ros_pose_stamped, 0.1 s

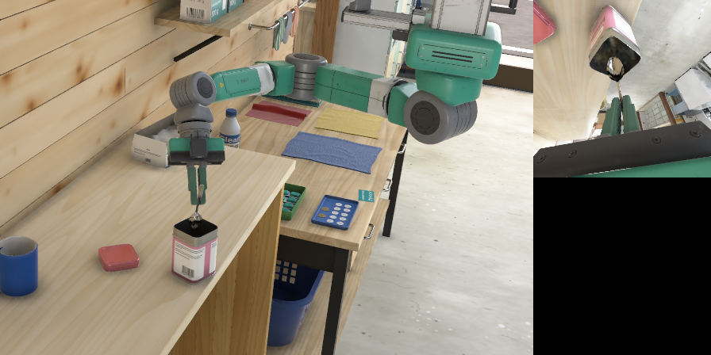R 442 264 188, -27 53 -80, -89 -46 0, 6. Base. Camera 26 1631 919, 18 -89 -43, -97 -24 9
pose: {position: {x: 0.4416, y: 0.2644, z: 0.1878}, orientation: {x: -0.810, y: 0.494, z: 0.270, w: 0.165}}
gripper: {position: 0.0057}
base: {forward: 0.0000, left: 0.0000, turn_left: 0.000}

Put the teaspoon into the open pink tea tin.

pose: {position: {x: 0.4441, y: 0.2609, z: 0.1488}, orientation: {x: -0.810, y: 0.494, z: 0.269, w: 0.166}}
gripper: {position: 0.0000}
